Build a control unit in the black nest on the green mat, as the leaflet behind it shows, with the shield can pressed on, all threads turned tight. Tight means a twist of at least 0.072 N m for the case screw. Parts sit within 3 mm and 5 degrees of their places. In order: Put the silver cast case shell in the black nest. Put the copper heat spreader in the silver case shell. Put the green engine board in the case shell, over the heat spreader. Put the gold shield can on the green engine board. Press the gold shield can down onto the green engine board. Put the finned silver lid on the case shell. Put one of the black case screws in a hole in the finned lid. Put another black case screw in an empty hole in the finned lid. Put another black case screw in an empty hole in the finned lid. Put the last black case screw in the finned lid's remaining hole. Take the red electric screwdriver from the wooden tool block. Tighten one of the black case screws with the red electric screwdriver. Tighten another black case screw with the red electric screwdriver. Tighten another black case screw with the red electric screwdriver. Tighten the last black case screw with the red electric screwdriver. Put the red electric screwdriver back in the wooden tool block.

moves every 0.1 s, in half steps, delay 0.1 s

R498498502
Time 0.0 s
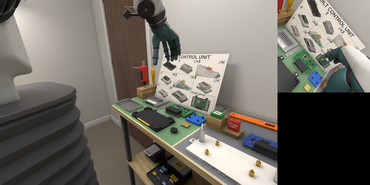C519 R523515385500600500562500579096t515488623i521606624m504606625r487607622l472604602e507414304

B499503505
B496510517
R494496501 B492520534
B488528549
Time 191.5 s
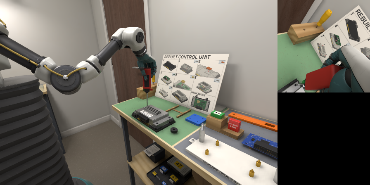C519 R506539426503600498545500589035t502519623i521565624m505572625r487561621l472565609e432523370

Rt524556472i497478491r501496499
Rt524556472r500498500
R496510501497492504500
R496508501497480504500t525556471i497476491r501500500
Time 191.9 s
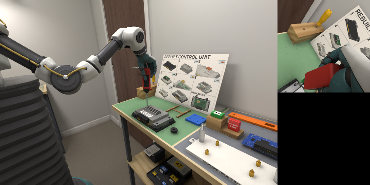C519 R506539425503600498544501590035t504519623i523566625m506573625r487559621l472565609e432523370

R496506501498470502500r500502500
R494504501498468502500
R494502501498466502500t521556470i498473489r500499500
R494500501500466502500t518555471i498471488m499479492r501495499
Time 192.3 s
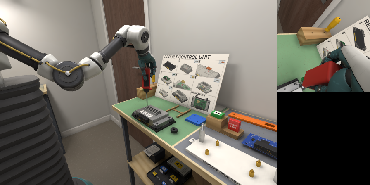C519 R506539425503600498521502598036t515520624i524569626m505572625r487561621l472565609e435519371

R494500501500466502500
R494500501500466502500m499480493r500503501
R494500501500466502500i490471489m500482494r500506502
R494500499500466502500t502555472m500484495
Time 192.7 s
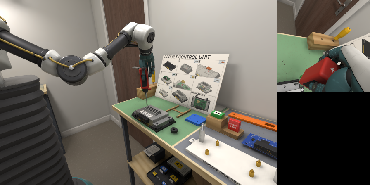C519 R506539426503600498497502600034t527520624i527570626m504568625r488560621l472565609e438515374

R494498499500476500500i493469487m500485494r500500499
Rt500552474i499466486r500497499
R498496500t498550474i502464486r500495498
hold
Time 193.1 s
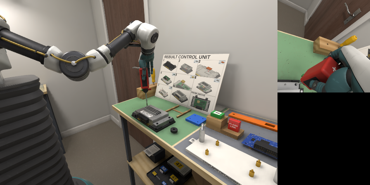C519 R505539426503600499486502599033t528523624i523572626m502569625r488559620l472565609e440512376

R496494499t496551474i496465486r500501500
R496492499t495550474m503484494r500503501
hold
R496492499t496551474i494468487m502482493r500498500
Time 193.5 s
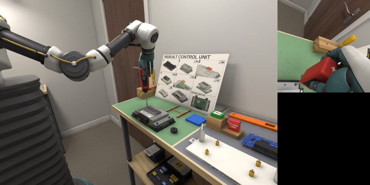C519 R505539426503600499486502599035t523522624i527571626m503572626r488560621l472565609e440513375

hold
hold
Rt500551474i496467487m502479492r500504501
R496492499500500502500
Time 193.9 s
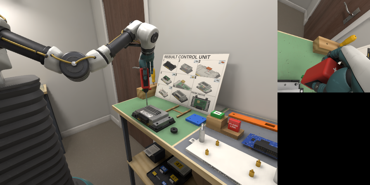C519 R505539426503600499486502599035t520522624i521572626m502572626r488558620l472565609e440513375

Rt500551474i499465486r500504501
R496492501i503463485r500501500
Ri501464486r500498499
Ri496468488r500496499
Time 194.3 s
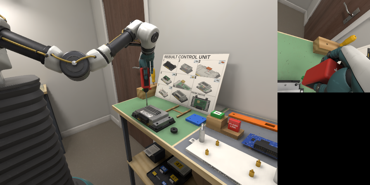C519 R505538426502600499486502599035t514522624i524571626m505574626r488561621l472565609e440512375

hold
Rt507551474i498467487m500477491r500501500
R494490501500502498500i497468488r500504501
R491480505501506496500t508551474i493472489
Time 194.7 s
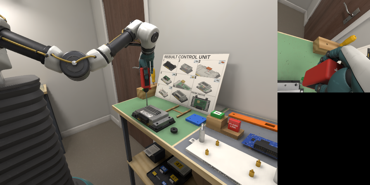C519 R505538426502600499487502599035t511522624i531568626m505574626r488559620l472565609e440512376

R492470515503516496500t513553473i488479492m499475490r500497499
R493466535503526496500i491476491r501494498
R493470554500534498500i495471488m501476490r500497499
R495474568500538498500i495468487m502477491r500503501
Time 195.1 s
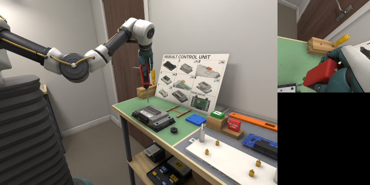C519 R505534430504600499499501600035t514522624i525571626m502573626r488558620l472565609e439514376

R499476572500540498500i494469488r499505502
R498476574500542500500
R497476572500542500500t509552473i496467487r500502501
R497476570500542498500i495469488
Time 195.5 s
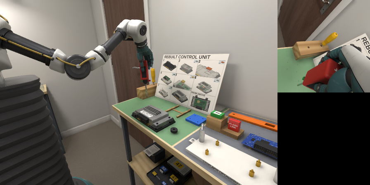C519 R505530444504600498527501596035t515522624i525571626m502573626r487562622l472565609e435515388

R497478570500540498500i497467487m503479492
R499478572500540498500t505551473i498466486r500503500
R499476572500540500500i493469488r500500499
R499476572500542498500t505552473r501497499
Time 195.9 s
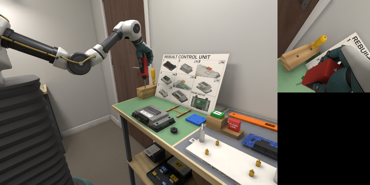C519 R505526460503600497556501583035t517522624i526571626m503572626r487562621l472565609e429511406

R498478574500542498500i494468488r501494498
R496484576500542498500i490471489m500478491
R496490576500540500500m500477491r500499500
R497496572500538500500t508551473i496467487r499503501
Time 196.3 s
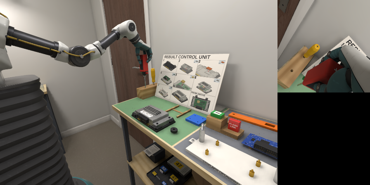C519 R506524473502600496575501566035t516522624i524572626m503573626r488557620l472565609e425505416

R498500560500534498500r499504502
R499504542500526498500
R499506524500516498500i489472490r501500500
R499500510t508553473i488474490r500501500
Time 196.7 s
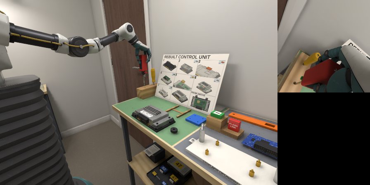C519 R506526485502600496587500548035t516521624i531570626m505573626r487561621l472565609e422492426

R496496501500502500500i489472489
Ri493468487r500499499
hold
Ri499464486
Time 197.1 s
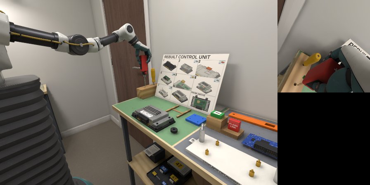C519 R506526485502600496588501548034t520523624i518573626m502571625r487559620l472565609e422491426

Rt502550474i502463485m503480492r500502501
R496496499
Rt500551474i495466487r500498500
hold
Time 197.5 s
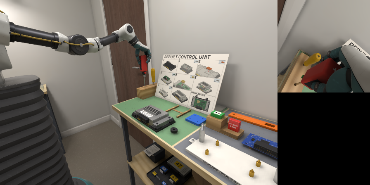C519 R506526485502600496588501548035t521522624i525572626m504571626r487560621l472565609e422491426

Ri493468488r501500500
Rt505552473i490471489m499477490r500505501
Ri493469488
Ri499466487r499502501
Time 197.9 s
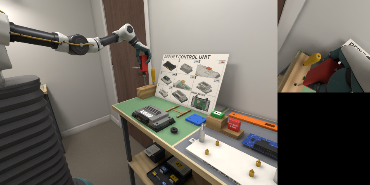C519 R506526485502600496588501548035t515522624i520572626m502573626r488558620l472565609e422491426

R494494499502496500500
R494494499504492501500t506551474i500465486m503478491r500503501
R496494497504490501500i498466486r500505502
R496492497504490501500
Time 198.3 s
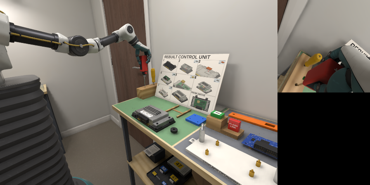C519 R506526485501600498586500551035t515522624i524572626m503573626r487560621l472565609e423493425

R496492499504492501500t507551474i496468487r500501500
Rt507552474i493470489r501498499
Ri495468488r501497499
Ri499466486r500497499
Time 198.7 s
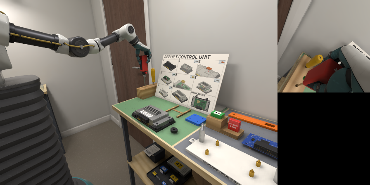C519 R506526485501600499584500554035t516522624i521572626m502572625r487561621l472565609e423494424

Rr500499500
R494496499
R490504501i496467487r500502501
R488514502
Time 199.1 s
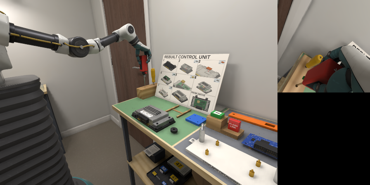C519 R506527485501600500584499554035t516522624i527571626m504573626r487560621l472565609e423495424

R492522503t505552473i493470488r500501500
R496530501t508554472i488477491
R494556499498500502500i490475491m499477491r500499499
R494578497t513553473i495471489r500498499
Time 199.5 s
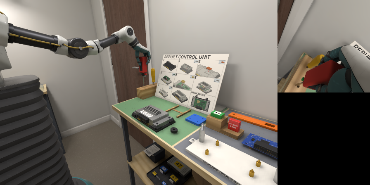C519 R505529486502600501584498554035t510522624i524570625m504574626r487562621l472565609e422495424

R492592497t511552472i496467487m501478493r501496499
R492602497r501495498
R494610499t510551473i493469488m501478493r501497499
R509504509500500502500i489473490r500499500
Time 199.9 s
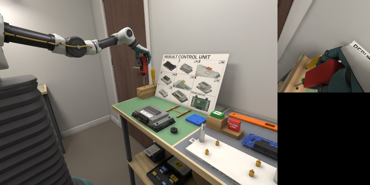C519 R506530486506600502584494554033t505522623i531566624m505575625r488560620l472565609e423495424

Rt517552475i489476491r500497499
Rt517552474i491474490r501497499
Rt515551475i494469487r501501500
Rt515550475i495467486m501476492r501499500
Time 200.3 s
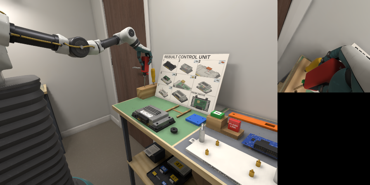C519 R508529488505600502584495554035t506524622i524570626m504576626r487561621l472565609e423494425

hold
R492504497t511550475i500464485r501502500
Ri495467486
Rr500500499
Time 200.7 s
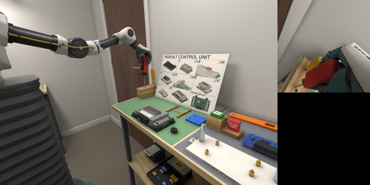C519 R507529487505600503584494554035t506524622i523571626m505576626r487562621l472565609e422495424

Rr501495498
Rt512549476r501493498
hold
Ri496468487r501497499
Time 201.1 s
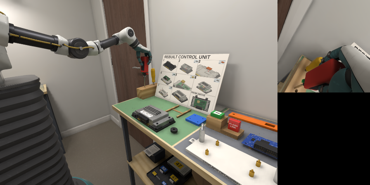C519 R507529487505600503584494554034t505523622i523570626m505576626r487561621l472565609e422495424

Rr501500500
Ri494472489m499476492
Rt516550476i490480492r501497499
Rr501494498
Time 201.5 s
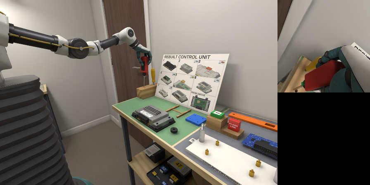C519 R507529487505600503584494554032t499524621i527566625m506576626r487563622l472565609e422496424

Rt519549477i493476490
hold
Ri495472489r501496499
Ri497470488r501499499
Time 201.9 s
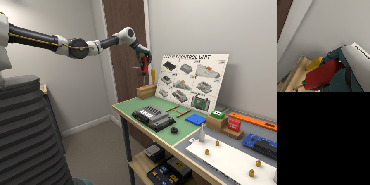C519 R507529487505600503584495554034t502523622i522569625m504576626r486562622l472565609e422495424

R496502499498500500500i498469487r501501500
Ri500467486
Ri496470488r502498499
Ri493476490r501495498
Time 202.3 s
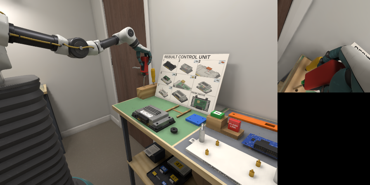C519 R507529487505600502584495554033t502523622i525568625m505576626r486563622l472565609e422495424

Ri498470488
R496502497i499468487r502496499
Ri497470488
hold
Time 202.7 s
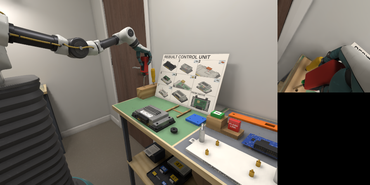C519 R507529487505600502584495554034t502523622i523568626m504576626r486562622l472565609e422495424

Rt515550476i497471488r501498499
Ri501467486r501500500
Ri497471488
Ri493478491r501496498
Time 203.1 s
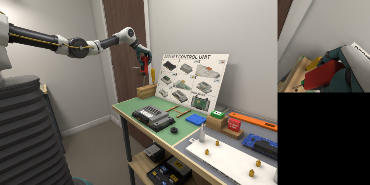C519 R507529487505600502584495554033t501523622i525567625m505576626r486563622l472565609e422495424

Ri496474490
hold
Rr501493498
Ri494477491m499475491r501492497
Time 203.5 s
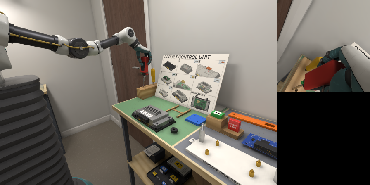C519 R507529487505600502584495554033t501523622i527566625m505576626r487563622l472565609e422495424

hold
Rt517550476r501496499
Ri494476490
hold
